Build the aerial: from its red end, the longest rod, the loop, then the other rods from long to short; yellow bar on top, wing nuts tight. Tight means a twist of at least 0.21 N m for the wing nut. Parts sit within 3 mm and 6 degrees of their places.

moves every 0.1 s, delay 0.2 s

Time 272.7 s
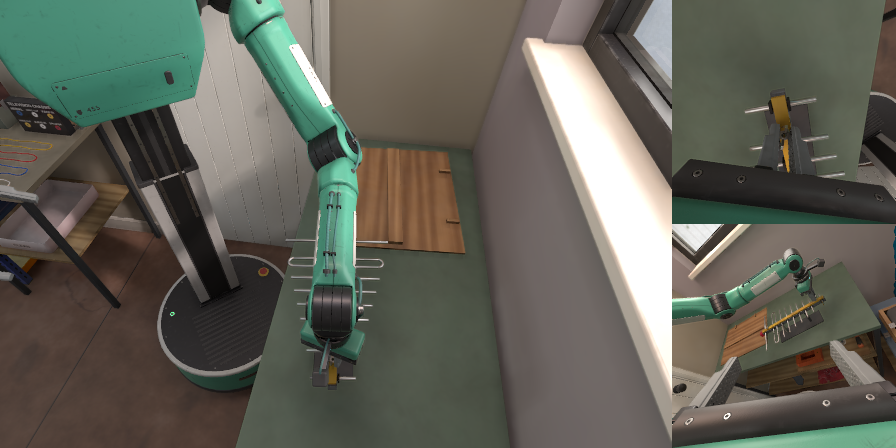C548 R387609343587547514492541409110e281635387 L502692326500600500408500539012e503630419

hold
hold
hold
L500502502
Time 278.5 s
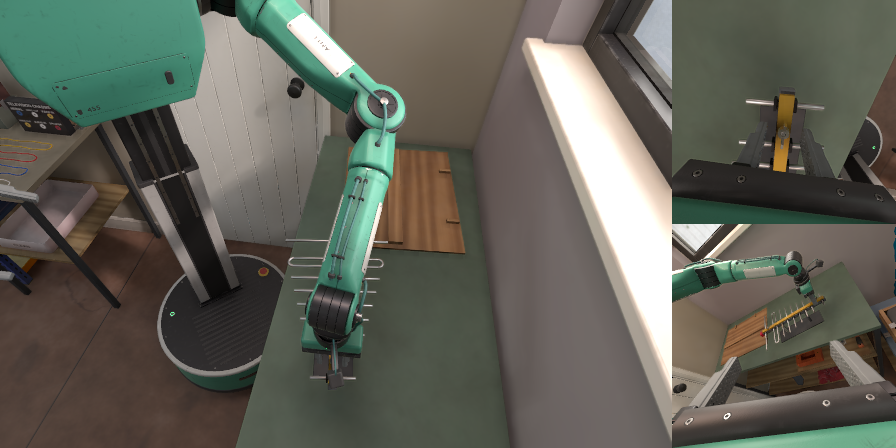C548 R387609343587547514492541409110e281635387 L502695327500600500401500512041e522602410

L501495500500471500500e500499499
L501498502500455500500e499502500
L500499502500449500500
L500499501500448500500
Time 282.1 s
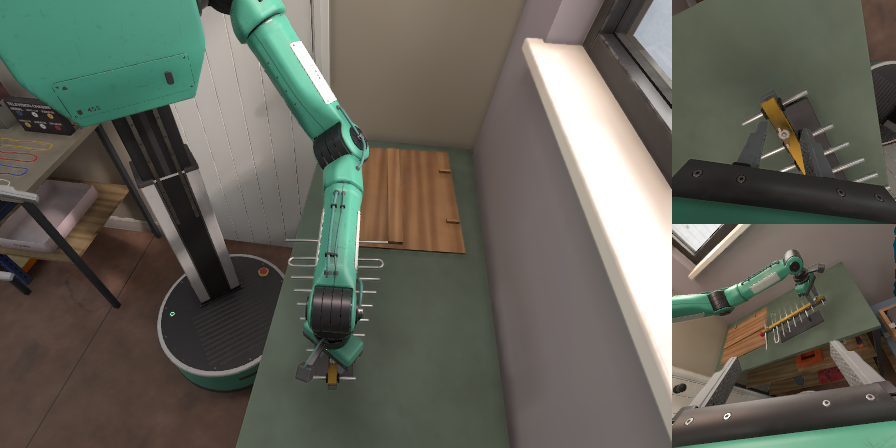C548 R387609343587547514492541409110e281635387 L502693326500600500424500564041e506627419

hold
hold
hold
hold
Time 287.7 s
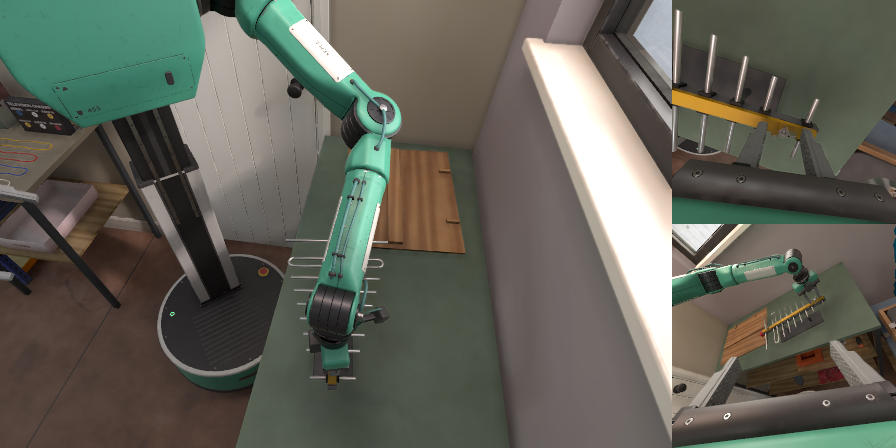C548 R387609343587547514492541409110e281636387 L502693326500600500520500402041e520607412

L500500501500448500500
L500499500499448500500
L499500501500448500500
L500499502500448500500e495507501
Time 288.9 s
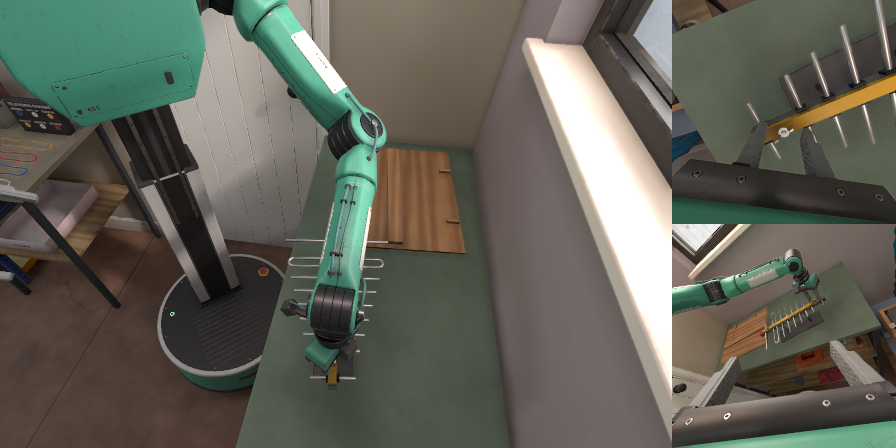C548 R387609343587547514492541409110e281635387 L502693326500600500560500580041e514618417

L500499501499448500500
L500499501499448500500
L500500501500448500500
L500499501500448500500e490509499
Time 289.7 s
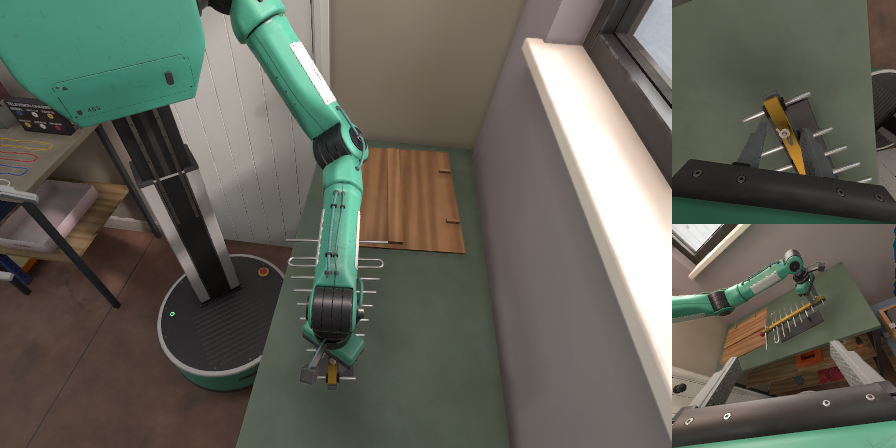C548 R387609343587547514492541409110e281636387 L502693326500600500414500551041e506628419

hold
hold
L501501501
L501503501500500500460
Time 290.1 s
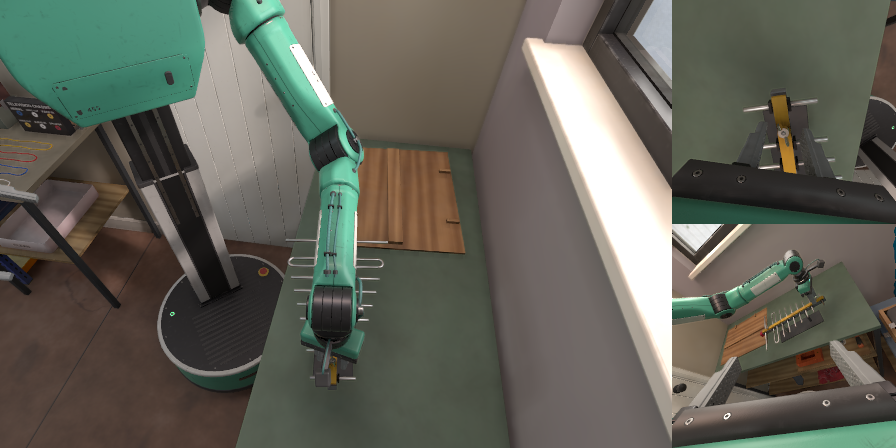C548 R387609343587547514492541409110e281636387 L502693326500600500406500534041e504630420

L500502501
hold
hold
L500499501500504499500
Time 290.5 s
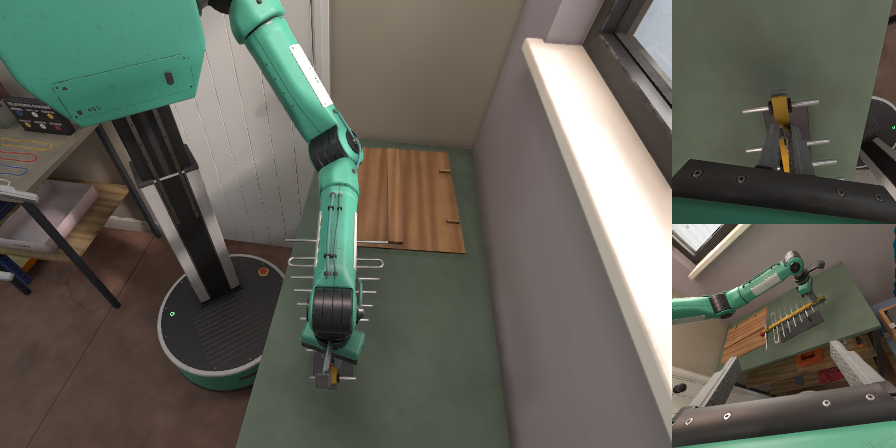C548 R387609343587547514492541409110e281636387 L502694326500600500406500534012e504630419

L500499501500522499500e507492497
L500499501500542500500
L500499501500551500500
L500499501500553500500
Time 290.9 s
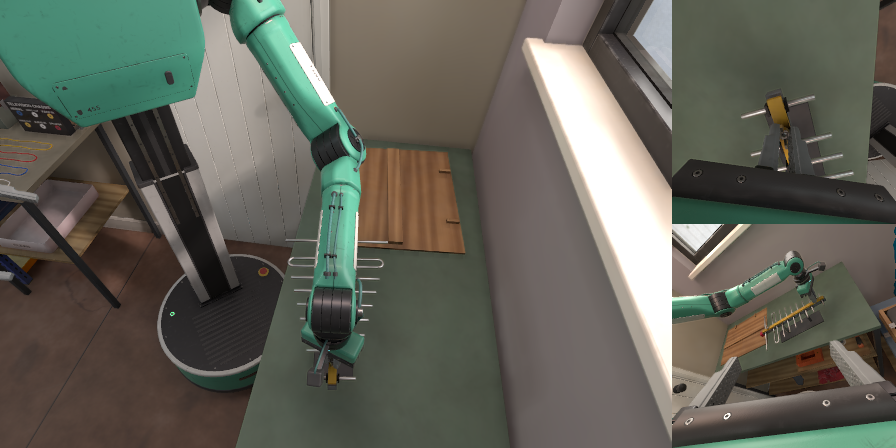C548 R387609343587547514492541409110e281635387 L502694326500600500416500555011e505629419

L500499501500553499500e511488496
L500499501500552499500
L500499501500553500500
L500499501500553500500
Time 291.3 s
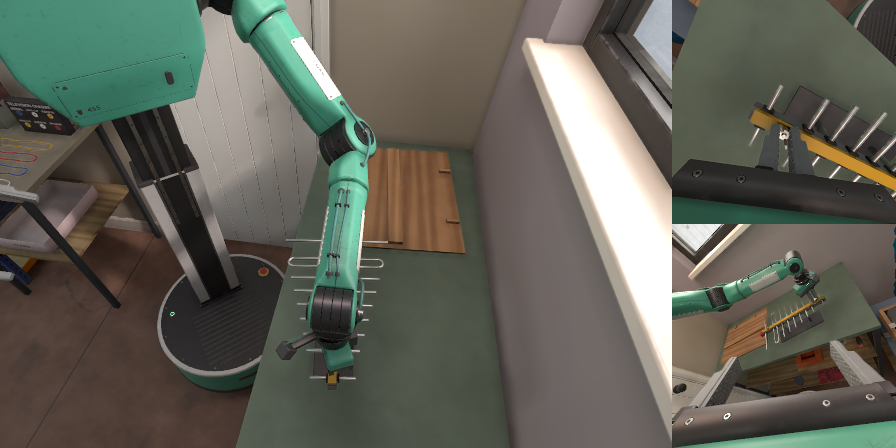C548 R387609343587547514492541409110e281635387 L502694326500600500481500598011e510624418

L500499501500552499500e508488495
L500499501500552500500
L500499501500553500500
L500500501499553500500
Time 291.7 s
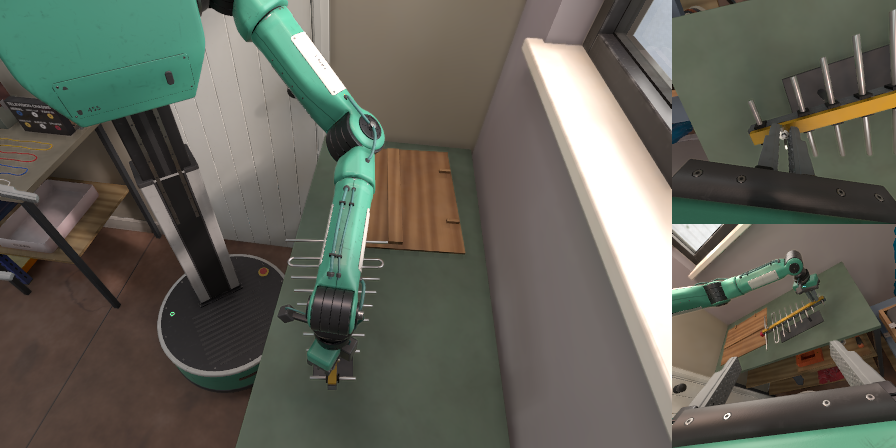C548 R387609343587547514492541409110e281636387 L502694326500600500549500587011e514619417

L500500501499553500500e506489495
L500500501500553500500
L500500501500552500500
L500500501499552500500
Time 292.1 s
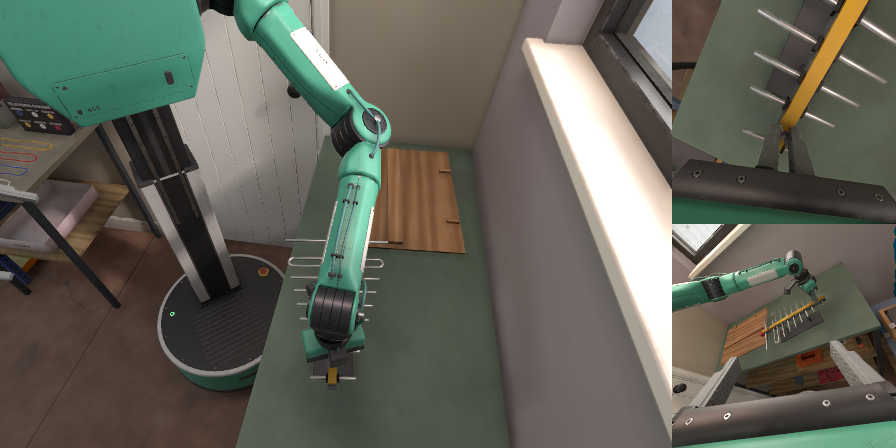C548 R387609343587547514492541409110e281636387 L502694326499600500599501515011e517615415

L500500501499553500500
L500500501500553499500e503490495
L500499501500552499500
L500499501499552500500
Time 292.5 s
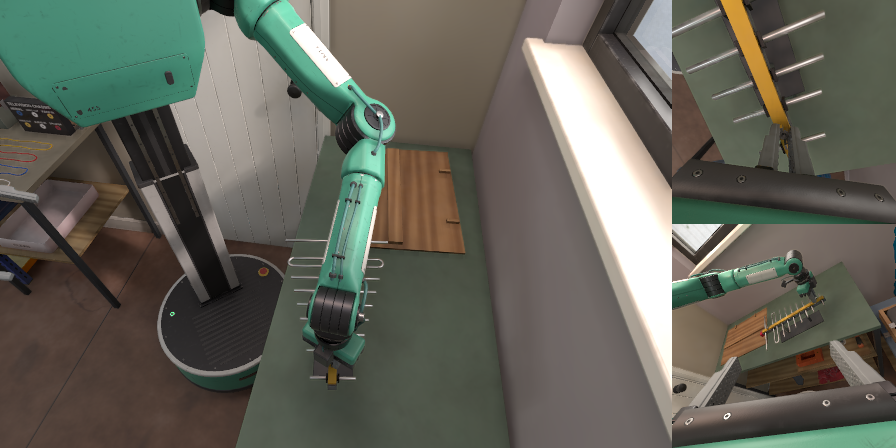C548 R387609343587547514492541409110e281636387 L502694326499600500579501439011e518612414

L500499501499553500500
L500499501500553500500
L500499501499552500500e502491494
L500499501499553500500
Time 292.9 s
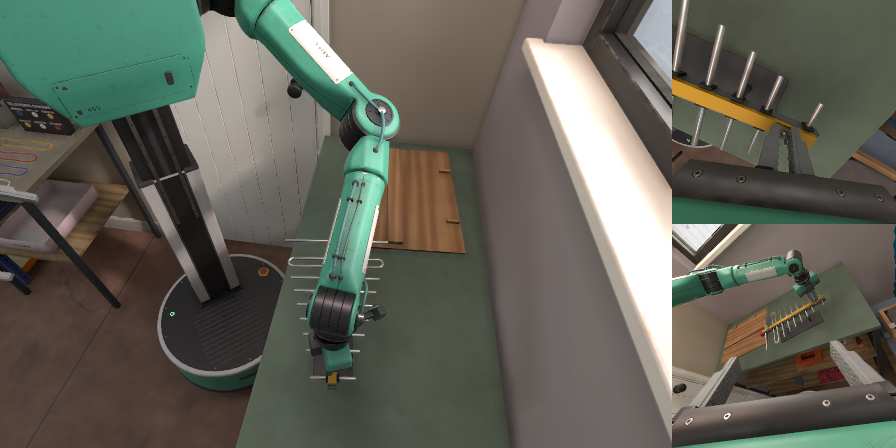C548 R387609343587547514492541409110e281636387 L502694326500600501511501401011e520608412

L500499501499553499500
L500499501499552499500
L500499501500553500500
L501499501500553500500e500493494
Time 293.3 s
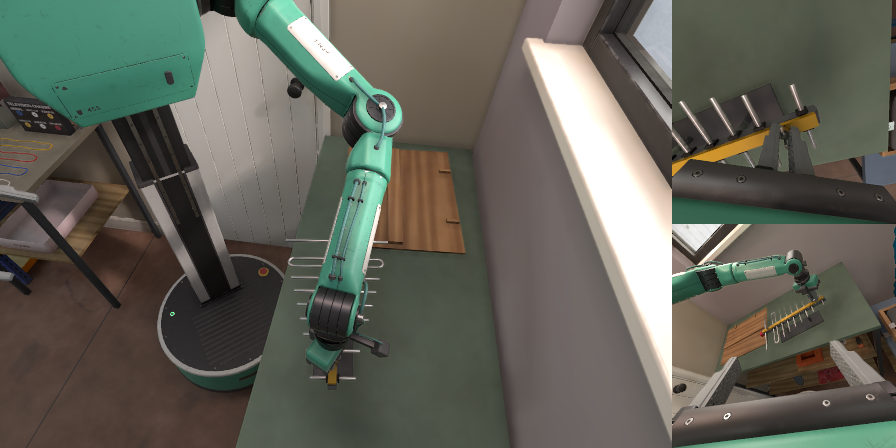C548 R387609343587547514492541409110e281635387 L502694326500600500445500417011e521605411

L501499501499553500500
L501499501499549500500
L501499502500530500500
L501499501500510500530
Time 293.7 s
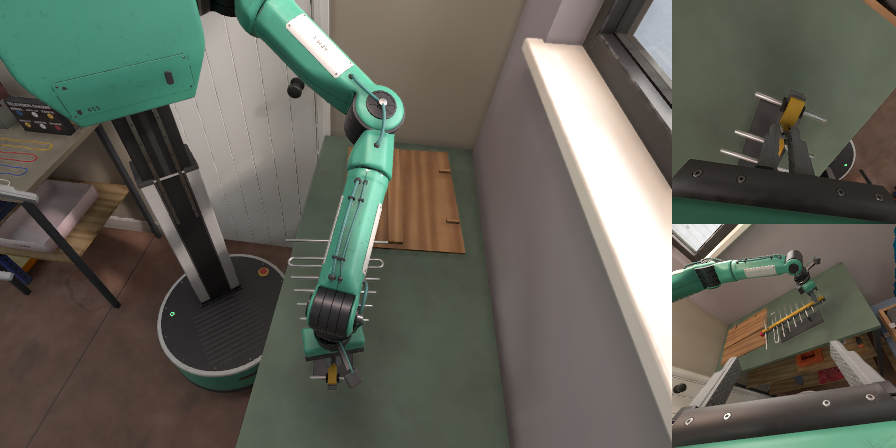C548 R387609343587547514492541409110e281635387 L502694326500600500400500492011e521602409

hold
hold
hold
L499499502
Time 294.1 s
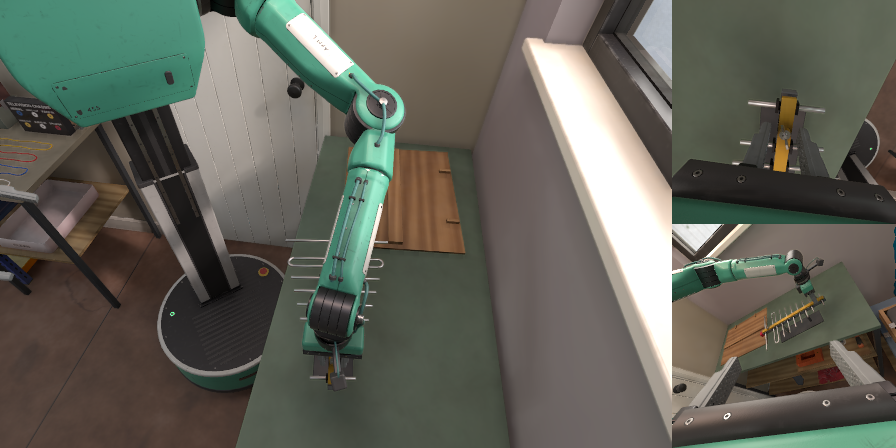C548 R387609343587547514492541409110e281635387 L502694326500600500400500509041e522601409

L499497502499495500500
L500495502499486500500
L500496501500470500500e499500499
L500498501501456500500e497502498
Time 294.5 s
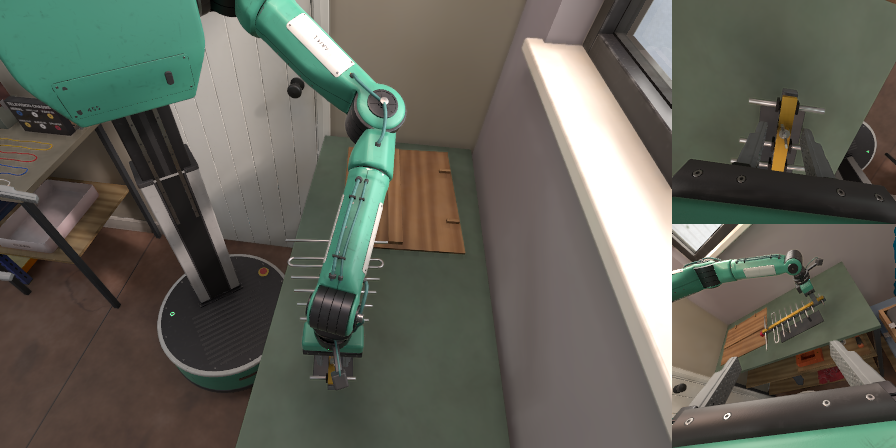C548 R387609343587547514492541409110e281635387 L502694326500600500400500503041e522601410

L500499501500450500500
L499500502500448500500
L500499502500448500500
L500499501500448500500e497505500
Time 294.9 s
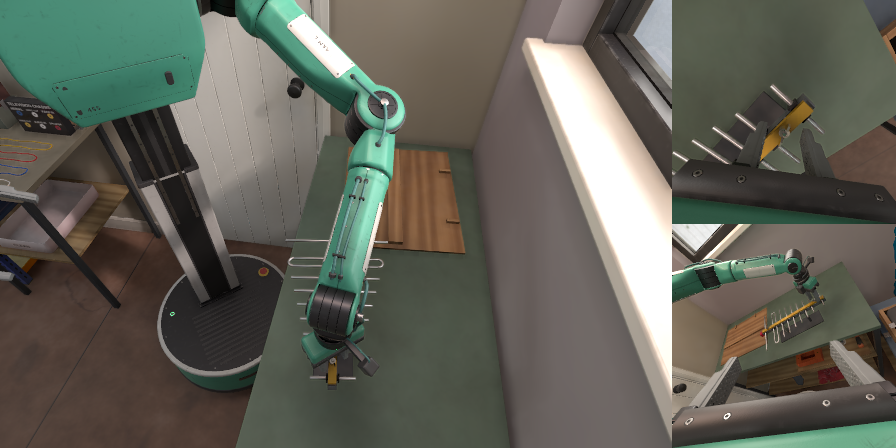C548 R387609343587547514492541409110e281636387 L502693326500600500420500441041e522602410

L500499501500448500500
L500499501500448500500
L500500501500448500500
L500499501500448500500e496506501
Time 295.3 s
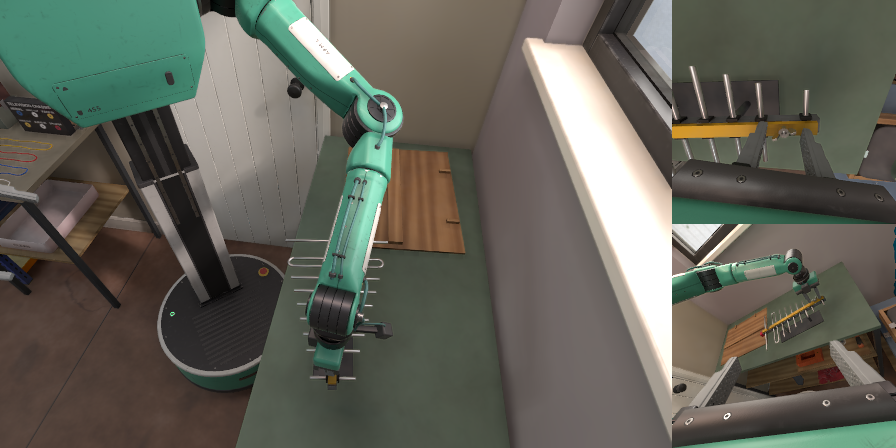C548 R387609343587547514492541409110e281636387 L502693326500600500486500401041e521605411

L500499501500448500500
L500499502500448500500
L499500502500447500500
L500499501499448500500e496507502
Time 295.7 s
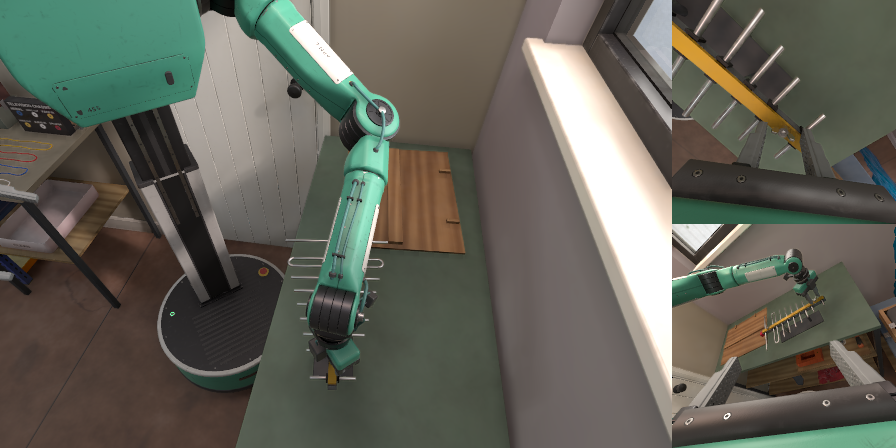C548 R387609343587547514492541409110e281636387 L502693326500600501561501421041e520608413

L500499501499448500500
L500499501500448501500
L499499501500448501500
L500499501500448500500e495507501
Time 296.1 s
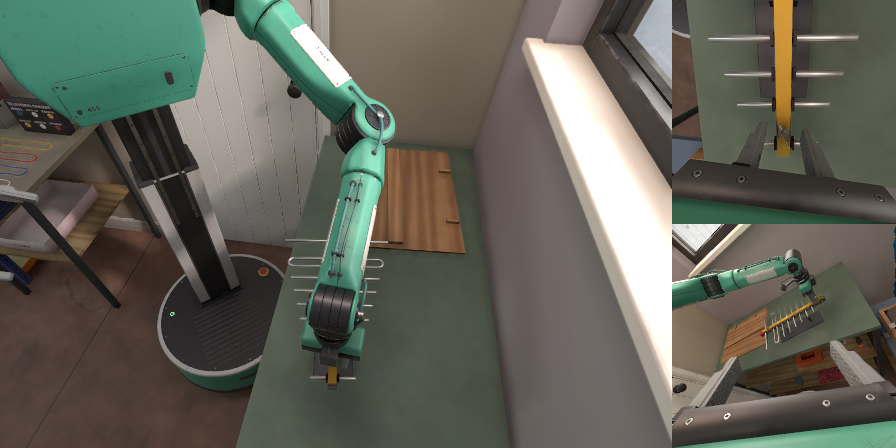C548 R387609343587547514492541409110e281635387 L502693326500600500599500489041e518612415

L501499502500448500500
L500500502500448500500
L500500501500448500500
L500499501500448500500e493508501
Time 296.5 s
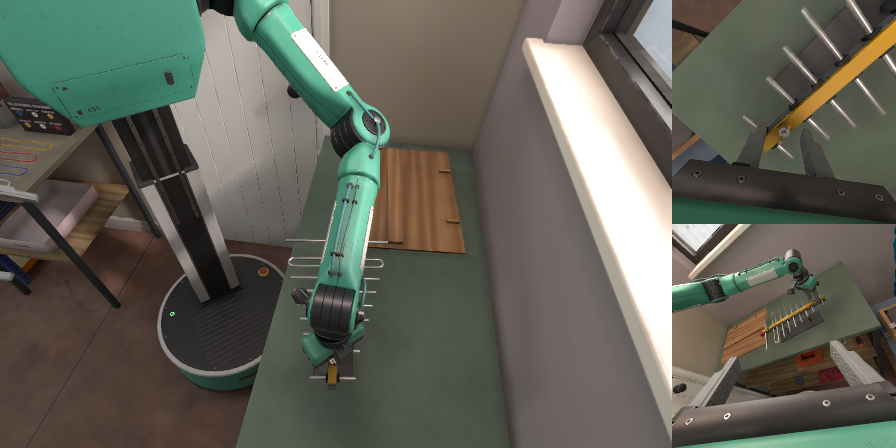C548 R387609343587547514492541409110e281636387 L502693326500600500584500555041e516616416

L500499501499448500500
L500499501499448500500
L500499502500448500500
L500499501500447501500e490509500
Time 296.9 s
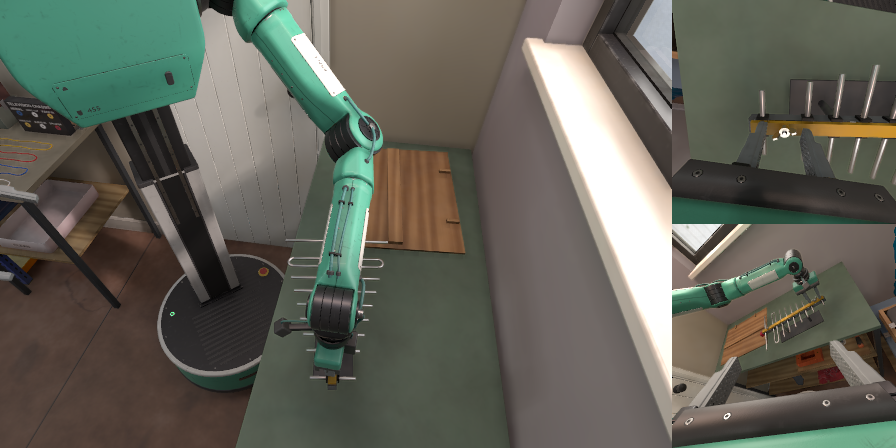C548 R387609343587547514492541409110e281636387 L502694326500600500510500600041e513621417

L500500501500448500500
L500499501500448500500
L500499502500448500500e489510501
L500499501499452500500
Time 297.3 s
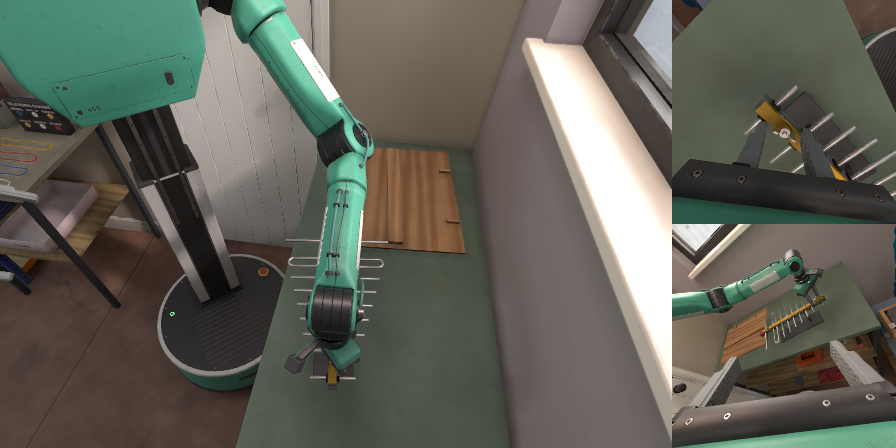C548 R387609343587547514492541409110e281636387 L502694326500600500435500576041e509625418

L500499501499470500500
L500499501500489500500
hold
hold
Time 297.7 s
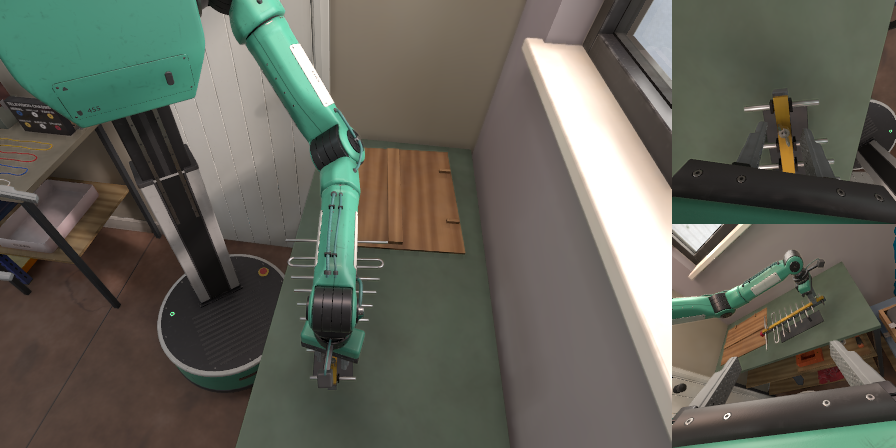C548 R387609343587547514492541409110e281636387 L502693326500600500405500530041e504629419

L500502502
L500503502500500500460
L500502501
hold
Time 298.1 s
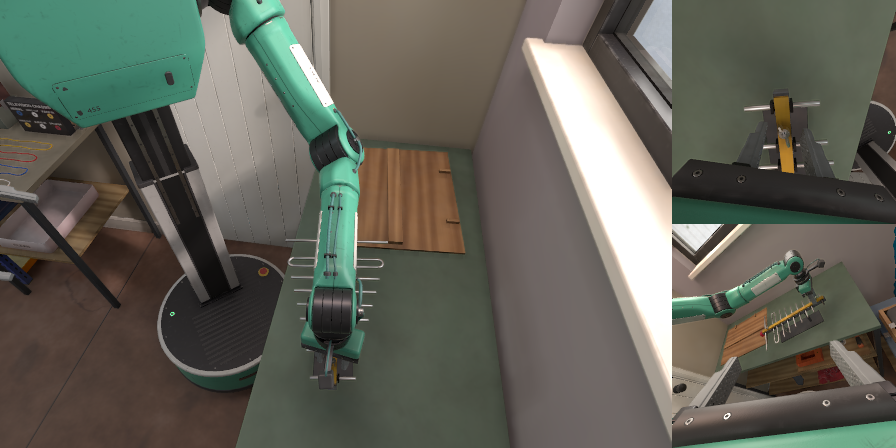C548 R387609343587547514492541409110e281636387 L502694326500600500404500529041e504630419

hold
L500499501499504500500
L500499501499522500500
L500499501500542500500e511488497
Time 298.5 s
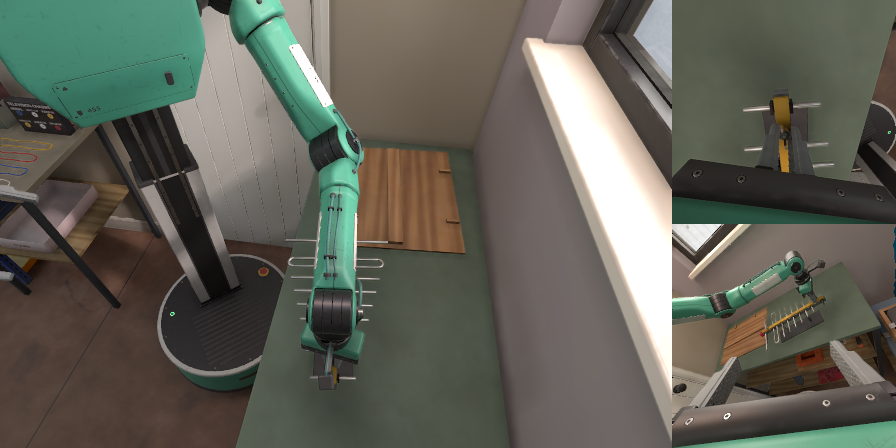C548 R387609343587547514492541409110e281636387 L502695326500600500405500530011e504630419

L500499501500551500500
L500499501500552500500
L500499501500551499500
L500499501500551499500e510488496
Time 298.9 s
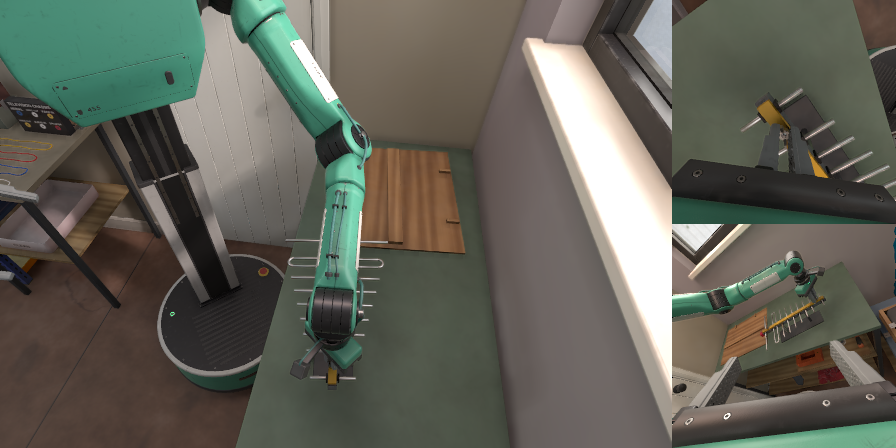C548 R387609343587547514492541409110e281635387 L502695326500600500440500580011e508626418

L501499501500552500500
L501499501500552500500
L501499501499552500500
L500499501499552500500
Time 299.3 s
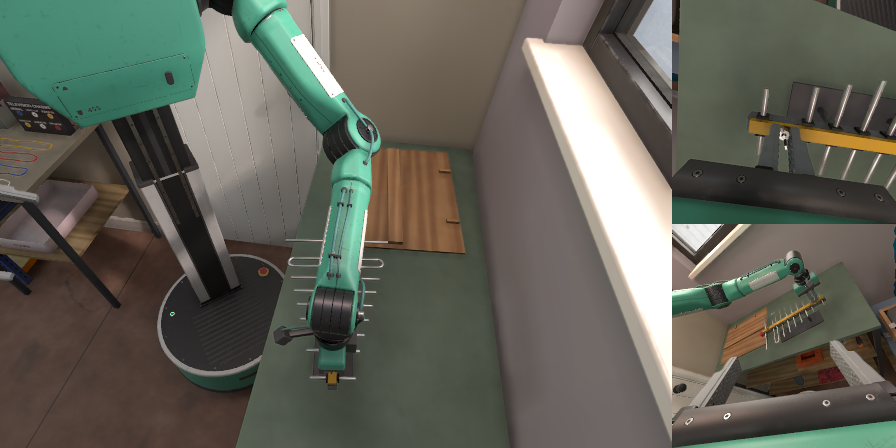C548 R387609343587547514492541409110e281636387 L502695326499600500514500599011e512622417

L500499501499552500500e507488495
L500499501499552500500
L500499501499552499500
L500499501499551499500
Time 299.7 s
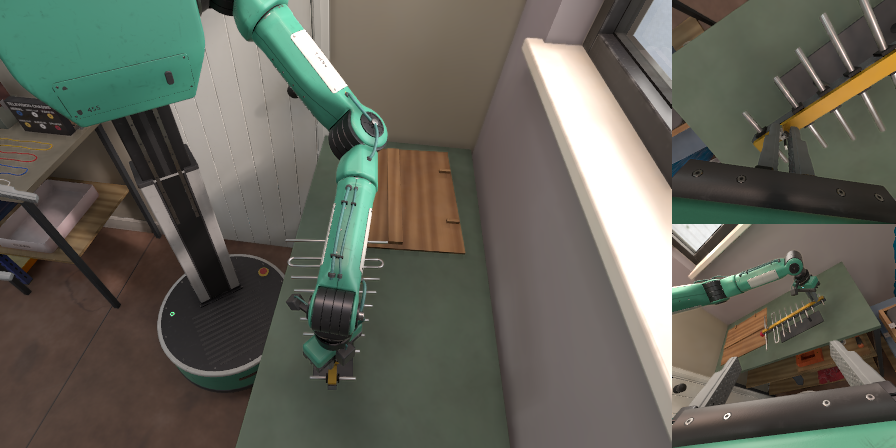C548 R387609343587547514492541409110e281635387 L502695326499600500580501559011e515617416

L500499501500551500500
L500499501500552500500e504490494
L500499501500552500500
L500499501500552500500
